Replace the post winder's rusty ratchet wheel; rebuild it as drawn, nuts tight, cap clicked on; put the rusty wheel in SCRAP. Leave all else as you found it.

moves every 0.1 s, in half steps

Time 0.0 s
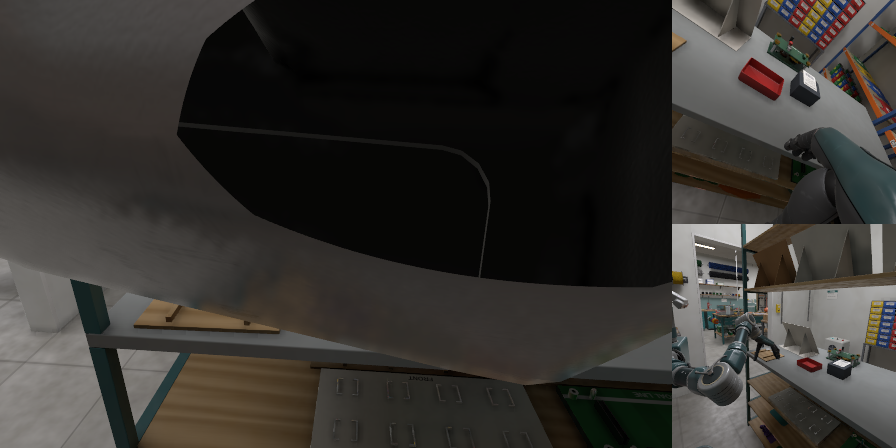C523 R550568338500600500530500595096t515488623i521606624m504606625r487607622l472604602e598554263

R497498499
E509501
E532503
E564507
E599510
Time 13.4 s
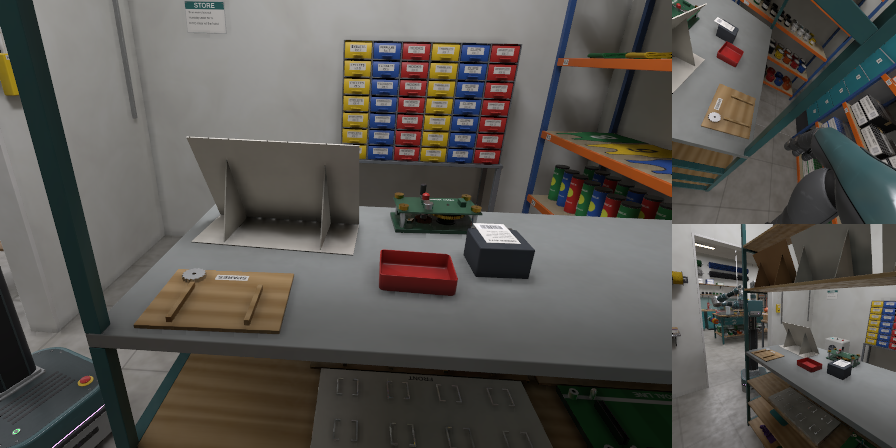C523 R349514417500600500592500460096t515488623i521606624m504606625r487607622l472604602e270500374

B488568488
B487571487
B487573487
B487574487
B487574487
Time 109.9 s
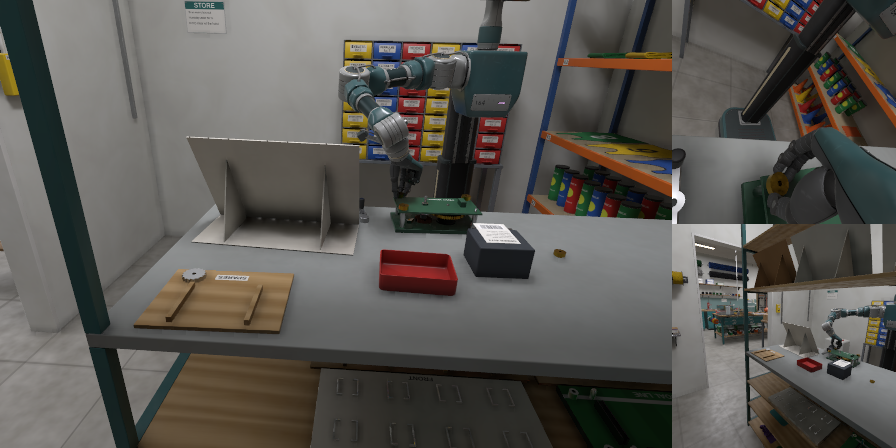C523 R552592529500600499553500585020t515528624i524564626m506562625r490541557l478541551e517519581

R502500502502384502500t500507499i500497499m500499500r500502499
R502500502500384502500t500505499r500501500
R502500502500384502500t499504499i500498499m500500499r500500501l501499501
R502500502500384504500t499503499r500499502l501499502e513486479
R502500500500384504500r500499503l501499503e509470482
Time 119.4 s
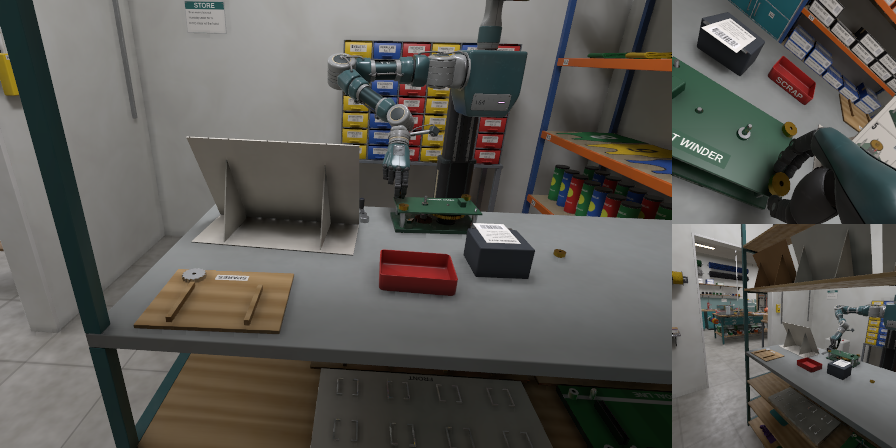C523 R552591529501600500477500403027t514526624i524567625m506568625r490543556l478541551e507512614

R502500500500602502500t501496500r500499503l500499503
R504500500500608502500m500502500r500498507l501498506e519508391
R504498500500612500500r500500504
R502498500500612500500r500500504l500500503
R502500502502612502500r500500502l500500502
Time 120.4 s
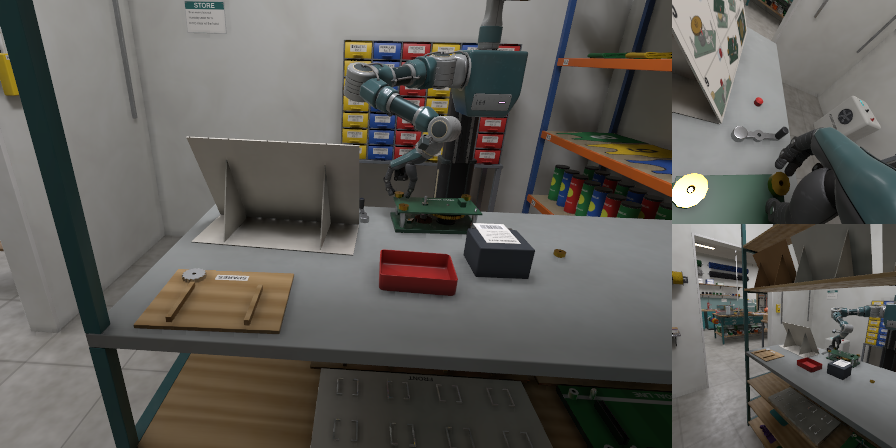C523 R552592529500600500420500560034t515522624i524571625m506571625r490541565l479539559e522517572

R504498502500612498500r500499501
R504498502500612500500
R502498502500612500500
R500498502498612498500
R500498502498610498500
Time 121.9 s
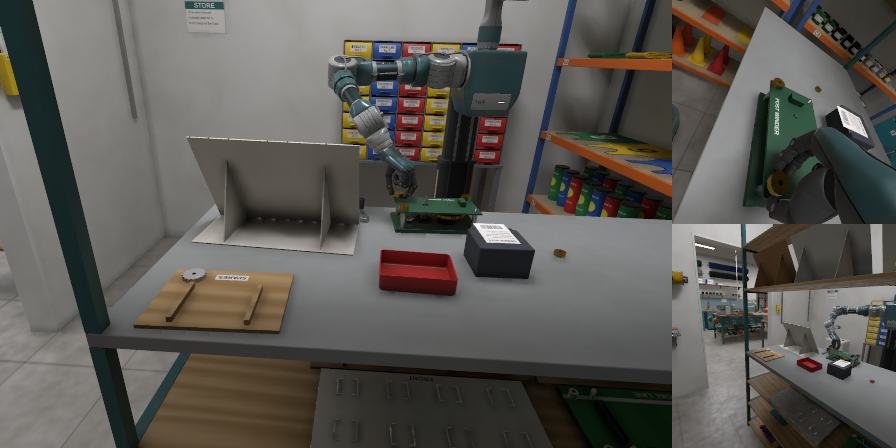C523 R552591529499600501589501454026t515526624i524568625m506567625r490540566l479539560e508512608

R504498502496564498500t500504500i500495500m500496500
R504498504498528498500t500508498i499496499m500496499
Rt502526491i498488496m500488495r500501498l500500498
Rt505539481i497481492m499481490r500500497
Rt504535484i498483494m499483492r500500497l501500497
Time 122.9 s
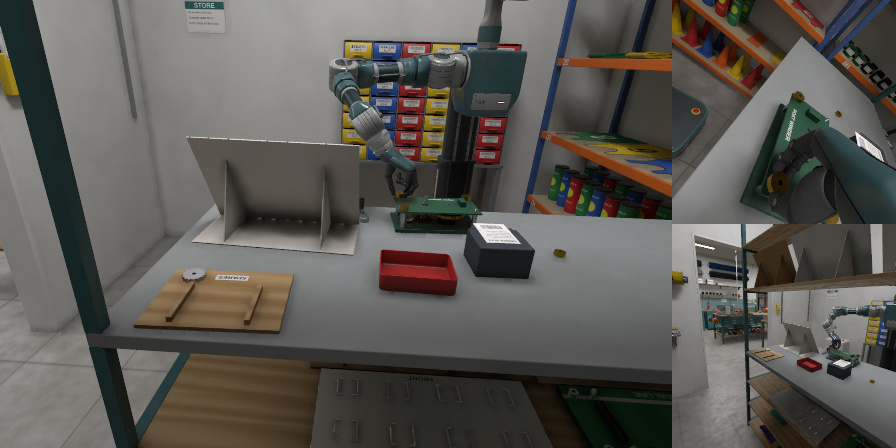C523 R552591529500600499600500500019t515530624i524564625m506564625r490540560l479540554e509515602

R504500502502386502500t501511497i499495499m500495498r500501497l500501498e529524403
R504500504502386502500t500508498i499496499m500496499l500501498
R504498504502384502500m500497499l500501498
R504500504502384502500r500501499
R504500502502384502500t499512497m500496498r500501499l500501499
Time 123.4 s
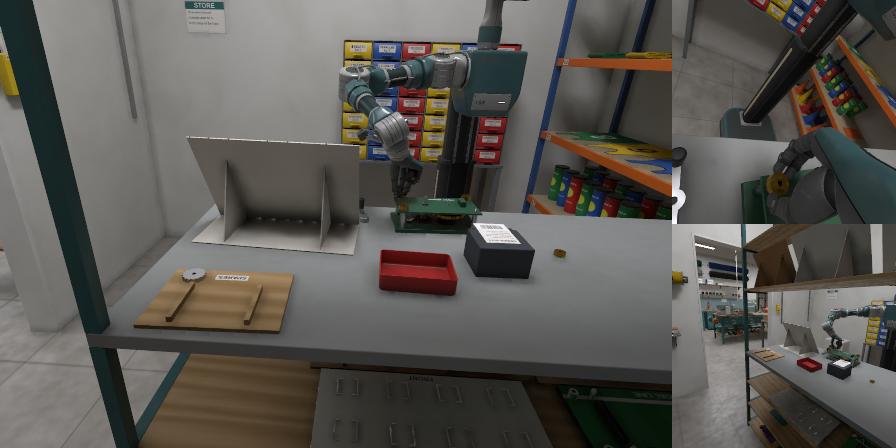C523 R552591529501600499552500586020t516529624i524564625m506564625r490541557l478541552e517520581

R502500502502386502500t499514496i499494498m500495498e533500444
R502500502502386504500t500516495r499501499
R502500502500384504500i498493498m500494498r499501499
R504500502500384502500t500517495i498492498m500492497r500502499e515486475
R502498502500384502500t500518494i498490497e507476486
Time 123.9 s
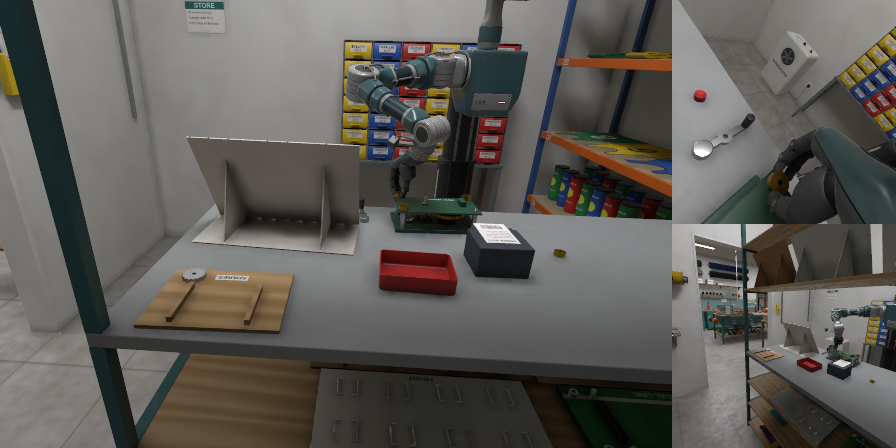C523 R552591529501600500453500588019t516530624i524565625m506564625r490543556l478542551e523518571

R502498502500384502500
R502500502500386502500
R502500502500386502500e481486527
R502498502498384502500
R502500502498384502500t501516495i498491497
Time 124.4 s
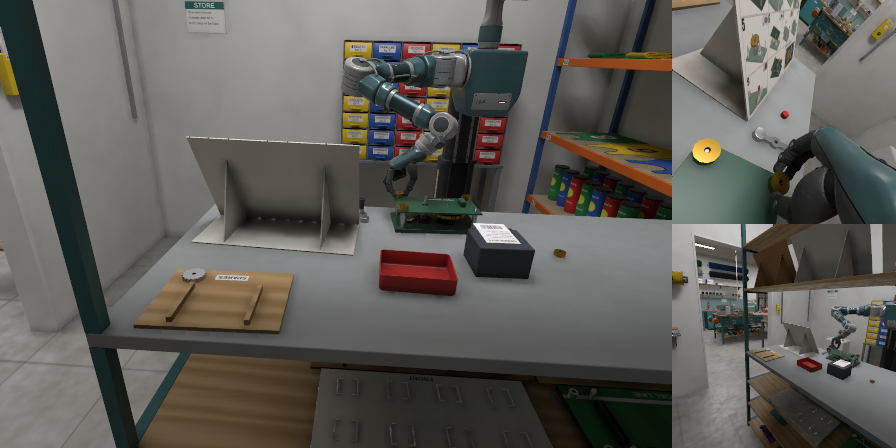C523 R552591529500600500400500504019t514530624i524564625m506565625r490543556l478542551e520514576

R502498502500386502500
R502498502500386502500
R502498502500386500500
R502498502500386500500t503517495i499492498
R502498502500390500500
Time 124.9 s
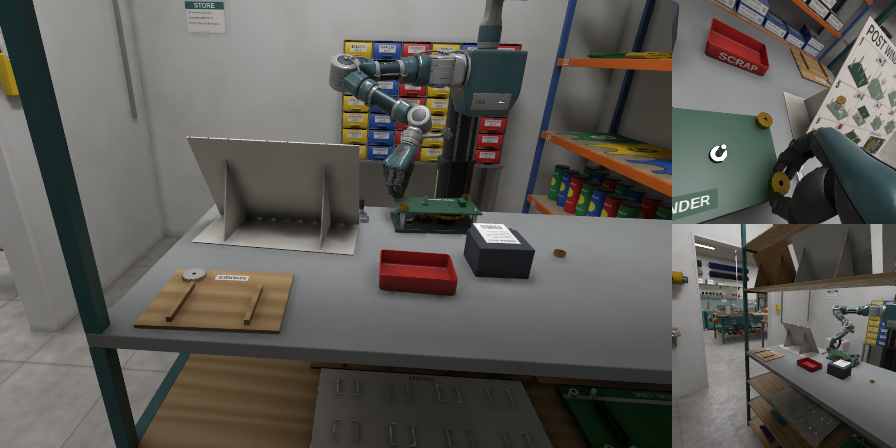C523 R552591529500600501445500417019t514530624i524564625m506565625r490543556l478542551e510512600

R502500502498396500500
R502500502498402500500
R502500502500416498500t503515496
R502500500500430498500i498493498
R502498500500438500500t503514496m500492497
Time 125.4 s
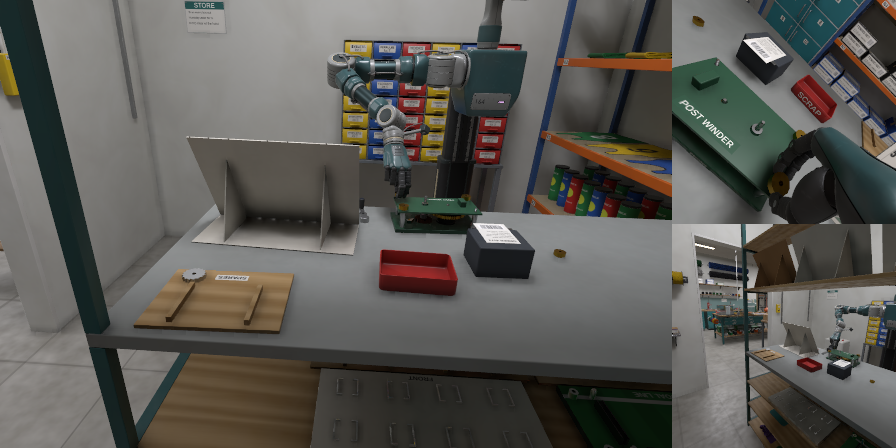C523 R552591529500600501518501402019t514530624i524564625m506564625r490543556l478542551e507511618

R502498502498446500500t504514496i499494498m500493497
R502498500498468500500t503513496
hold
Rt502515496
Rt502517495i498493498m500493497
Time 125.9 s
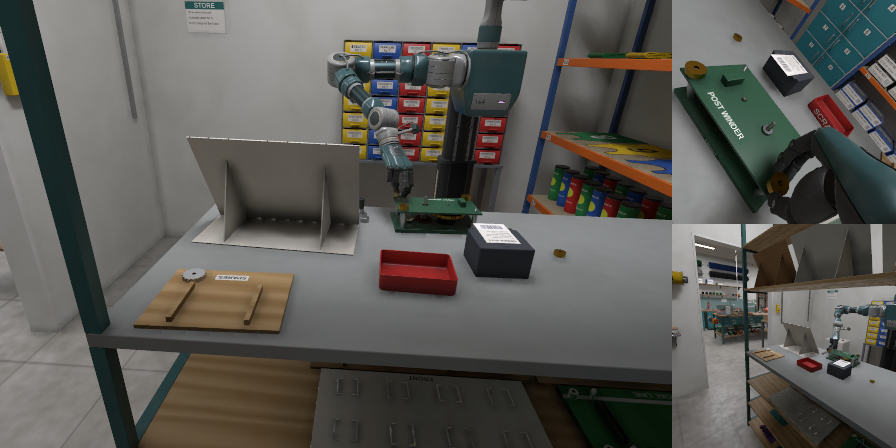C523 R552591529500600500537500407019t515529624i524564625m506564624r490543556l478542551e507510619

R504496502t502519494i498492498m500492497
R504488502t502518494
R502476502
R494464502500504500500t502517495
R484462503500512500500
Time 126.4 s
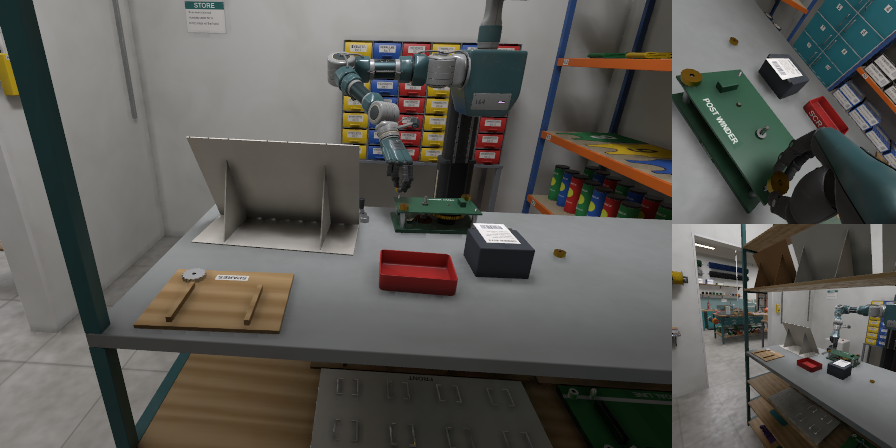C523 R551586529500600500535500406019t516530624i524564625m506564625r490543556l478542551e507510621

R468474504500522500500t501515496m500493498
R454488506500532500500t501514496i499492498
R446498505500536500500i499493498
R446500505500536500500t501512497m500494498
R446498503500536502500t501511497i498494498
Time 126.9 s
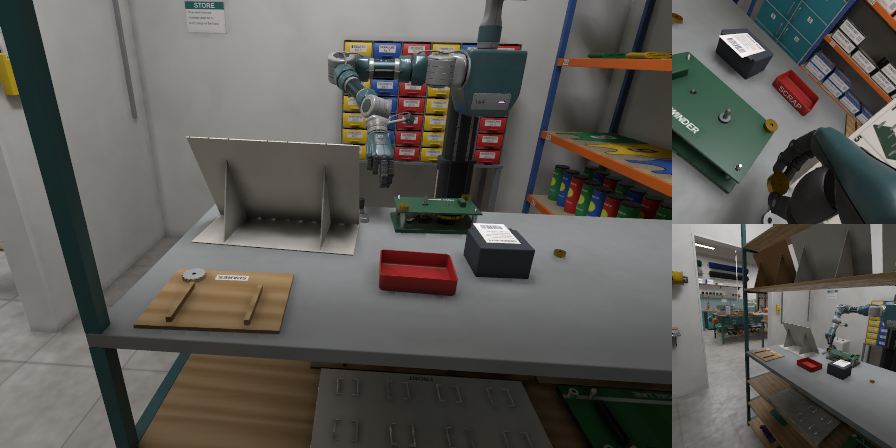C523 R538584530500600500507500400020t515530624i524564625m506564625r490543556l478542551e508509627

R446498503500538502500t501510497i498495498m500495498
R446498503498538500500
R446500505500536500500e499504514
R448500505500536500500t501514496i499493498m500493497e500506510
R452504504500536502500t502518494i499491497m500491496e498504504
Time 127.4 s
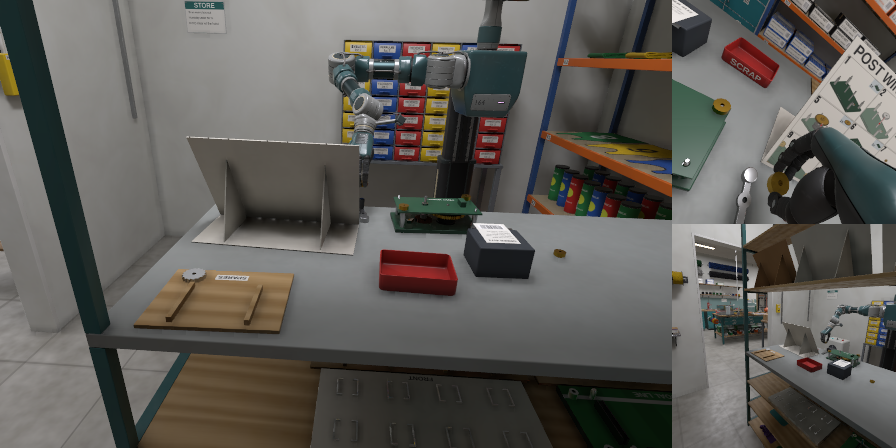C523 R523584530500600500473500404020t515529624i524564625m506564625r490543556l478542551e508510631

R458510504500536502500t502520494i499490497e498502496
R466522502500530500500e498504490
R474540503500516500500m500491496
R480556503t501518494
R492566502t501517495i498491498m500492497
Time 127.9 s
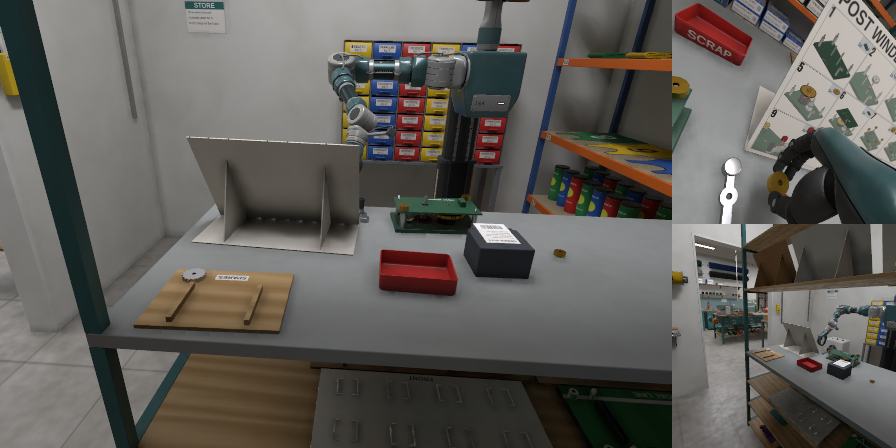C523 R515594531500600500457500410019t515530624i524564625m506564625r490543556l478542551e508510628

R500564502t501516495i498492498
R504548502t501515496m500493498
R502528502t501513496i498493498m500494498
R502512502t501511497i498494498
Rt501510497
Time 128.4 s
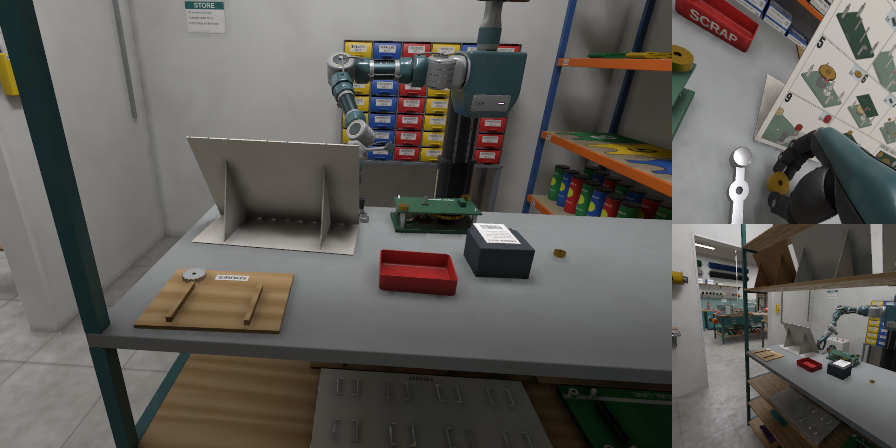C523 R515604530500600500457500410020t515530624i524564625m506564625r490543556l478542551e507511622

Ri499495499m500495498
hold
Rt501513496i499493498m500493497
R502504502
R502512502
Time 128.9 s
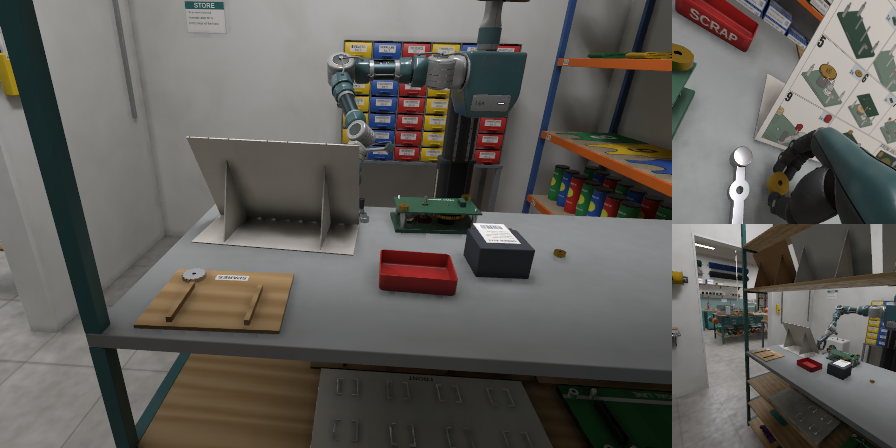C523 R515604531500600500457500410020t515529624i524564625m506564625r490543556l478542551e507511622

R502518502t501515496
R502520502t501516495i499492498m500492497
R502516502t501517495
R502512502t501511497i499495498m500495498
Rt500502500i499499500m500499500
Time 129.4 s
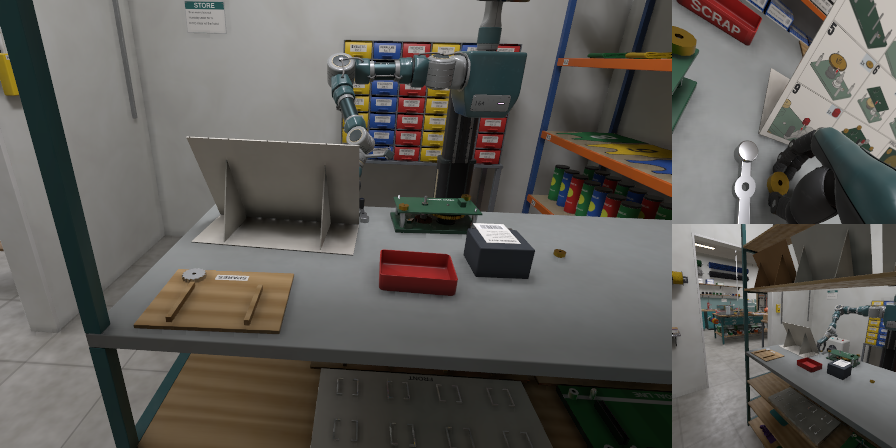C523 R515609530500600500457500410020t515530624i524564625m506564625r490543556l478542551e507512619

Rt500499500i499501500m500501500
Rt500498500i500502500m500501500
Rt500498500i500502500m500502500
Rt500498500i500503500m500502500
Rt500495500i500505500m500506500r500499502l500499501
Rm500505500r500496504l500499504
